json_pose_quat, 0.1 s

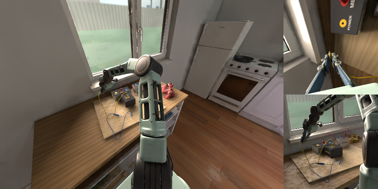R 746 -104 135, 59 14 -80, -79 -12 -60, 12. Base. Camera -15 79 639, 60 -51 -62, -65 -76 0
{"arm": {"position": [0.746, -0.104, 0.135], "rotation": [0.258, -0.725, 0.610, -0.188], "gripper": 0.012}, "base": [0.000, 0.000, 0.000]}

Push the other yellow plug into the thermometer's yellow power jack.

{"arm": {"position": [0.741, -0.117, 0.141], "rotation": [0.284, -0.674, 0.662, -0.161], "gripper": 0.000}}
